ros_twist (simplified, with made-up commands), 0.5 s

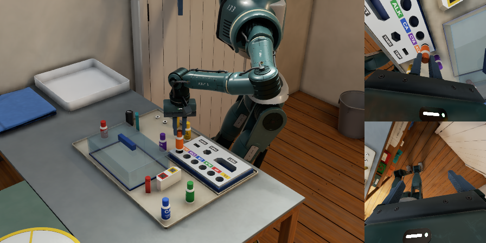R 306 -294 350, 0 0 -100, 0 -100 0, 110. L 323 378 119, 0 0 -100, 100 5 0, 19. Base. Camera 353 1710 985, -2 -85 -53, -100 3 0

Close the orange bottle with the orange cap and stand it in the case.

right_twist: {linear: {x: 0.000, y: 0.000, z: 0.000}, angular: {x: 0.00, y: 0.00, z: 0.00}}
right_gripper: {position: 0.110}
left_twist: {linear: {x: -0.001, y: -0.002, z: -0.009}, angular: {x: 0.00, y: 0.00, z: 0.00}}
left_gripper: {position: 0.000}
cmd_vel: {linear: {x: 0.000, y: 0.000}, angular: {z: 0.000}}
